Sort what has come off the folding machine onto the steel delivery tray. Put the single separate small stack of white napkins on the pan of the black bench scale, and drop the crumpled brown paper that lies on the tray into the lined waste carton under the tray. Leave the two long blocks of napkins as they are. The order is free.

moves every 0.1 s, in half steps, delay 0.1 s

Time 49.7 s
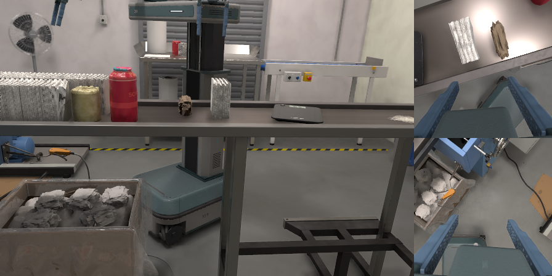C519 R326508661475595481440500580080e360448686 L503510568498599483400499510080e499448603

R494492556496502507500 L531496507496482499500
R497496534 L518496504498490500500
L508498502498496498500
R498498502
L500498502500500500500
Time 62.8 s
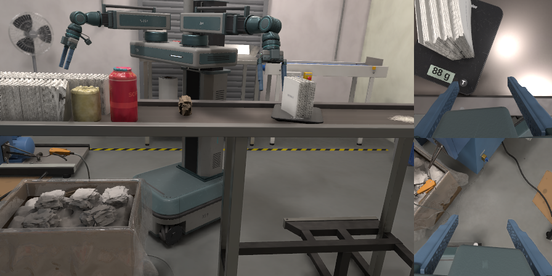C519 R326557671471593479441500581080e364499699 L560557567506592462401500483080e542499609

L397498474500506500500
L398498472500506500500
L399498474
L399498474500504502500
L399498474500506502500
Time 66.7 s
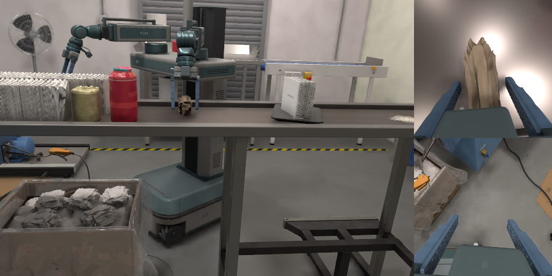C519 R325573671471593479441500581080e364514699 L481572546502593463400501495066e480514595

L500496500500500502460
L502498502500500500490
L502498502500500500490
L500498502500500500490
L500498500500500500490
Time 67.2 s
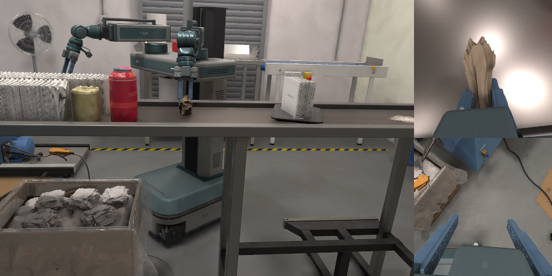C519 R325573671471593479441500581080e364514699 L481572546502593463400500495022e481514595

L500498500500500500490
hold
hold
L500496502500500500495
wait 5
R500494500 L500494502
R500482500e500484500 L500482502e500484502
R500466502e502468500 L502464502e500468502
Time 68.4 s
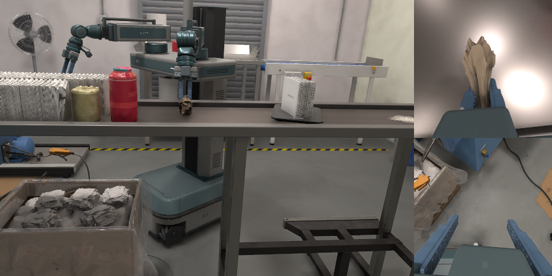C519 R325572671471593479441500581080e364514699 L481572546502593463400500495016e481514594

R502450502e503458503 L502450502e501458504
R502442502e507454504 L502442502e500454508
R502442502e507456504 L500440500e500456508
R500446502e502456500 L500444500e499456504
R500456500e495456495 L500454502e499456496
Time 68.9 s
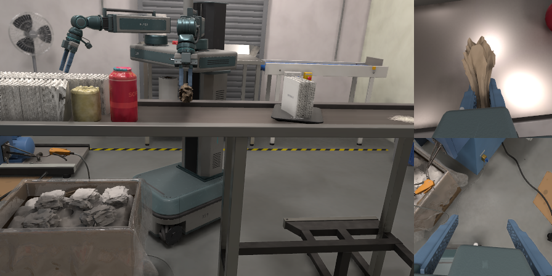C519 R326560671470593478441500581080e365503699 L481560546502592461400500495016e481503595

R500472500e495472495 L500472502e501472496
hold
hold
hold
hold
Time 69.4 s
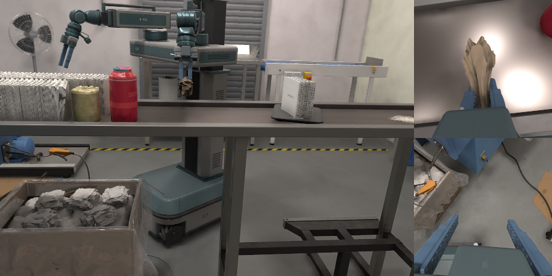C519 R325556671471593479441500581080e364497699 L481555546502593463400500495016e481497594

L482498517500506500500
L462500533502512498500
L442502549506518499500
L428504560508522500500
L421506565510524500500
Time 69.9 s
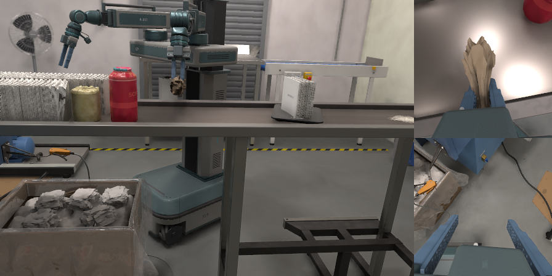C519 R325556671471593479441500581080e364497699 L471556554499594466400501505016e476497599

L422508567515524499500
L424510565519524498500
L424508565519524498500
L425506564519524498500
L423504563517524496500
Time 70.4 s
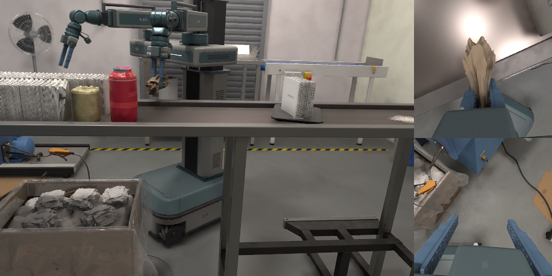C519 R325556671471593479441500581080e364497699 L450558571495598480404501527016e462497607

L419502560513526497500
L418500556509526498500
L417500552504526501500
L414498547500526502500
L419498544497526503500
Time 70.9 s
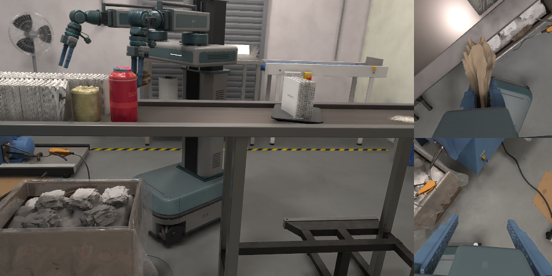C519 R325556671471593479441500581080e364497699 L428559587495599490413501550016e446497614

L428496538497524503500
L445498529497518503500
L461498520500512502500
L481498510
L495498505500502500500
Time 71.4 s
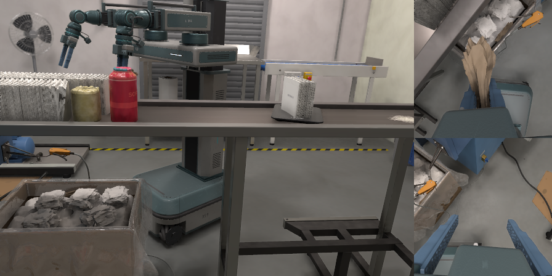C519 R325556671471593479441500581080e364497699 L413559595491599489423500564016e434497621

hold
L502498500
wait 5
R502500502 L502500500
R502504502 L502504500
R502510500e500512500 L500510500e500512498
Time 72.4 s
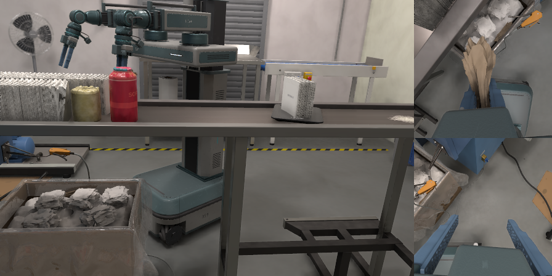C519 R325556671471593479441500581080e364497699 L413559595492599489423501564016e434497621

R500518500e500520500 L500518500e500520500
R500524500e500526500 L500524500e500526500
R502530502e500532500 L502530502e500532500
R502536502e500538500 L502536502e500538500
R502542500e498542498 L502544502e500542500
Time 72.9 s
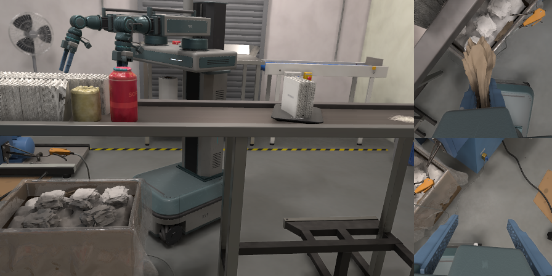C519 R325563671471593479441500581080e364503699 L413566595491599489423501564016e434503621

R500548500e497544497 L500548500e498544498
R500554500e495544495 L500554500e499544496
R500554502e495544495 L502556500e498544498
R502552502e498544498 L502554500e500544498
R502552502e500544500 L502556500e500544500
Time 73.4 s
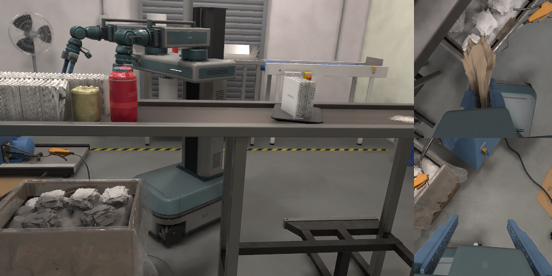C519 R325575671473594480441500581080e363515698 L413579595492599490423501564016e433515621

R502552500e500544498 L500554502e500544500
R502554500e498544498 L500556502e500544500
R502552500e500544498 L502554500e500544500
R502552500e500544500 L502554500e500544500
R502552502e500544500 L502554500e500544500
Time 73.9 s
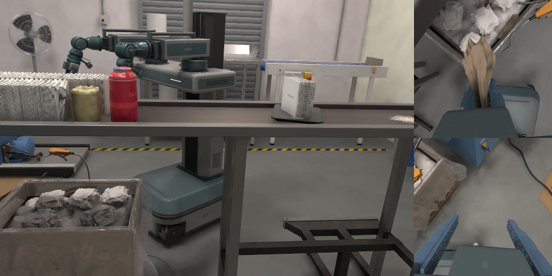C519 R325588671473594480441500581080e363528698 L413591595492599489423501564016e433528621

R500552502e498544500 L500556502e500544500
R500552500e498544498 L500556502e500544500
R500554500e498544498 L500556500e500544500
R502550500e500544500 L502554500e500544500
R502552502e500544500 L502554500e502544500
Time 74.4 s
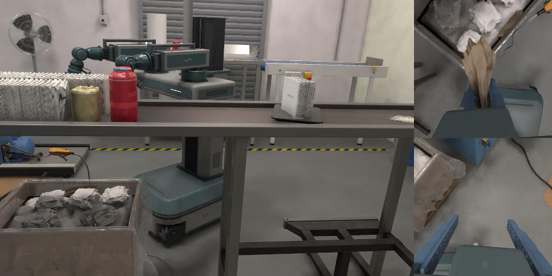C519 R325600671473594480441500581080e363540698 L412604595492599490423501564016e433540621

R502552502e500544500 L502554502e500544500
R500554500e498544498 L500556500e500544500
R500554500e498544498 L500556500e498544498
R500550500e500544500 L502554500e500544500
R502550502e502544500 L502554502e502544500
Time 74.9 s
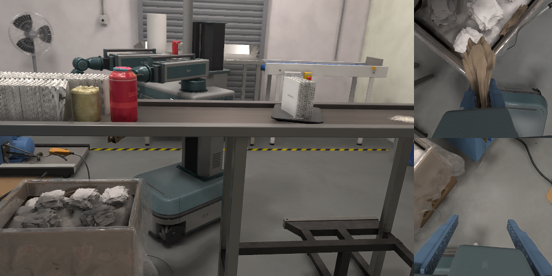C519 R325613671473594480441500581080e363553698 L412616595492599490423501564016e433553621

R502550502e500544500 L500554502e500544500
R502554500e498544498 L500556500e498544498
R500554500e498544498 L502556500e500544498
R500552500e500544498 L502554500e500544500
R500552502e500544500 L500556502e500544500
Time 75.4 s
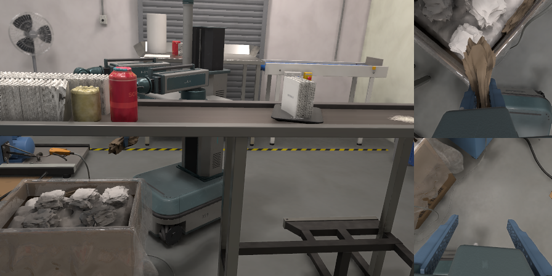C519 R325625671473594480441500581080e363565698 L413629595492599490423501564016e433565621

R502554500e500544500 L500556500e500544500
R502554500e500544498 L500556500e500544500
R502552500e500544500 L502554500e500544500
R500552502e500544500 L502554502e500544500
R500550502e500544500 L502554500e500544500
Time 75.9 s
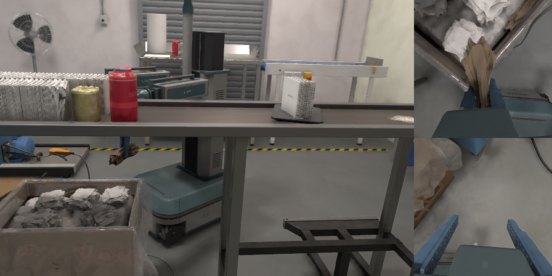C519 R326638671473594480441500581080e363578698 L413641595492599489423501564016e433578621

R500550500e500544500 L500554500e500544500
R502550500e500544498 L500552500e500544500
R502548500e502544500 L500550502e500544500
R500542500e503544503 L500544502e502544502
R500534500e503538503 L500536500e502538502
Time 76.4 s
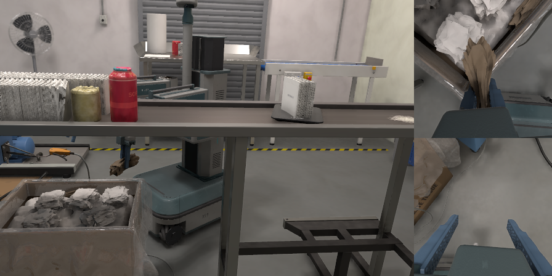C519 R325650671472594479441500581080e363590699 L412654595492599489423501564016e434590621

R500524500e504526501 L502524500e502526500
R502514502e502516500 L502514500e502516500
R502506502e502510500 L502508500e500510500
hold
R500498500
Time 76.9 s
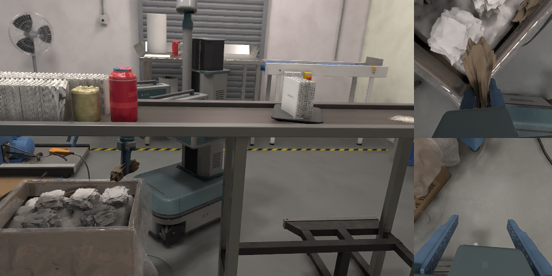C519 R326656671471593479441500581080e364597699 L413659595492599489423501564016e434597621

hold
L500498502
hold
L499498496
L491496476497494503500
L482496451495486505500
L471494428492480507500
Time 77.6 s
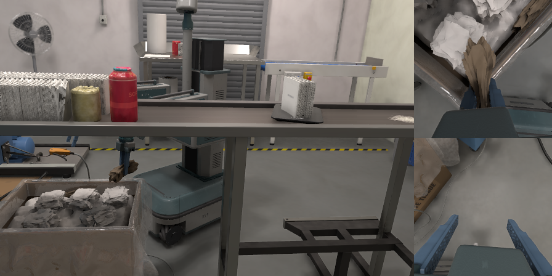C519 R325656671471593479441500581080e364597699 L411659591490599487421500561016e433597620

L464492410488476508500
L464492402488474508500
L464490402486474507500
L459490405486474507500
L457488407487472505500
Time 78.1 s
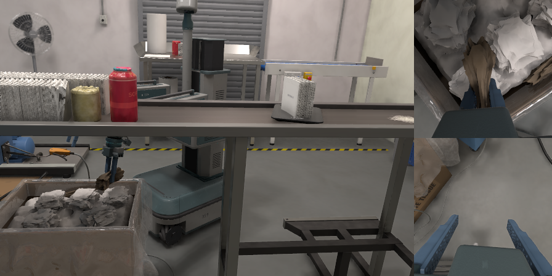C519 R325656671471593479441500581080e364597699 L401657567488596475409500542016e425597604

L454488408487472505500
L454486410485474503500
L452486410485474503500
L451486414485476503500
L456486421487478501500
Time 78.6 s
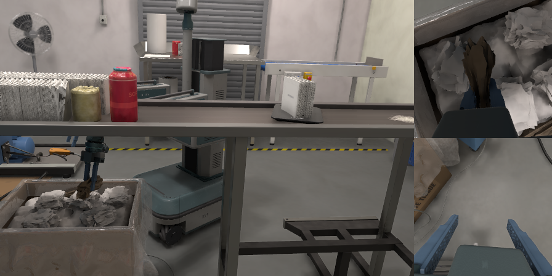C519 R325656671471593479441500581080e364597699 L388655542493592461402500518016e410597588

L462486430487480501500
L471488447489484502500
L479490465494488501540
L489494483496494499540
L499496496498498500540
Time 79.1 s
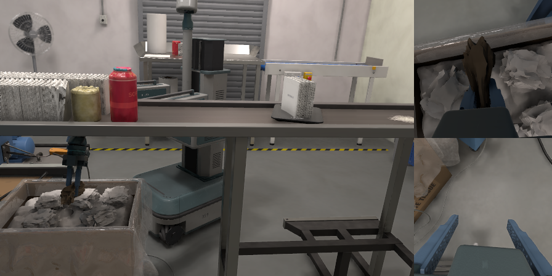C519 R325656671471593479441500581080e364597699 L379653527499588453400500503016e397597576

L502496500500500502540
L502496500500500502540
L502496502500500500534
hold
hold
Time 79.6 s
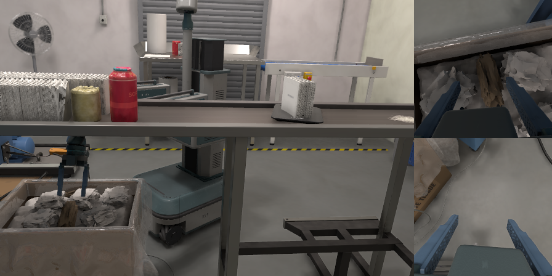C519 R325656671471593479441500581080e364597699 L379653527499588453400500503079e396597576

hold
hold
hold
hold
hold
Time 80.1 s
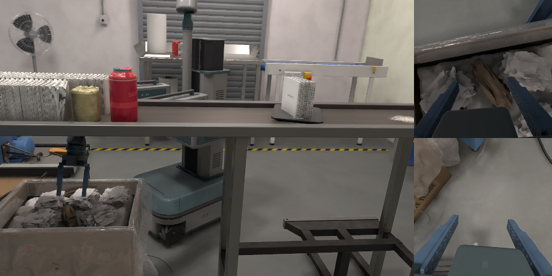C519 R325656671471593479441500581080e364597699 L379653527499588453400500503080e396597576

hold
L500496500
hold
L506498510502504500500
L518502530504510499500
L533504554508516500500
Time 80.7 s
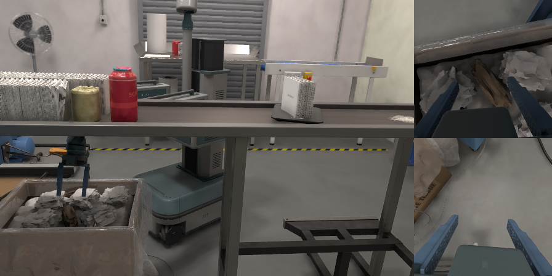C519 R325656671471593479441500581080e364597699 L380653528498588453400500504080e397597576

L545508575511522498500
L552508589513526499500
L554510591515526497500
L553510593515526497500
L550508593513526497500
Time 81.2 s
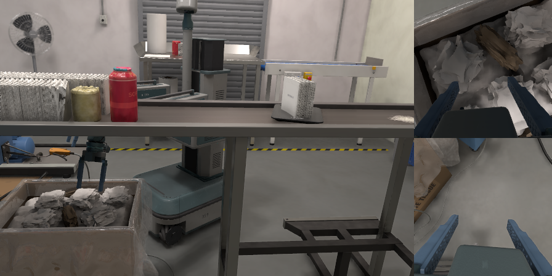C519 R325656671471593479441500581080e364597699 L392655547491593464403500524080e412597590

L548506592513526495500
L541506587513524495500
L531504574511520496500
L522502558507516497500
L514500538505510497500
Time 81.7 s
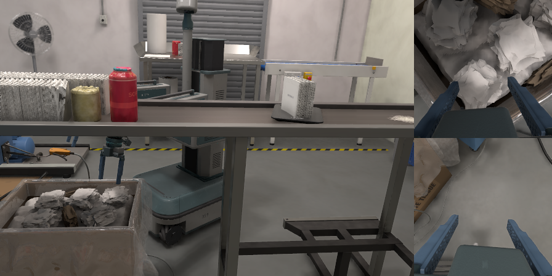C519 R325656671471593479441500581080e364597699 L403658570488597477411500545080e426597605

hold
hold
L500498500
hold
hold
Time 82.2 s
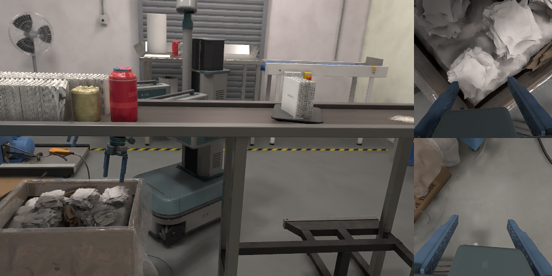C519 R325656671471593479441500581080e364597699 L405658575489597480413500549080e427597608

hold
hold
hold
hold
hold
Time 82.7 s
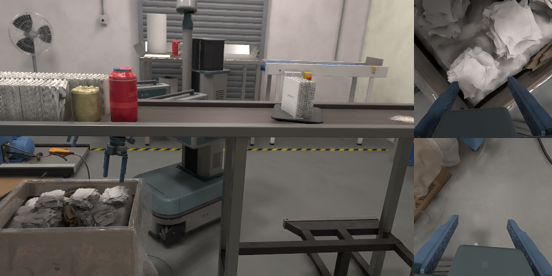C519 R325656671471593479441500581080e364597699 L405658575489597480413500549080e427597608

done
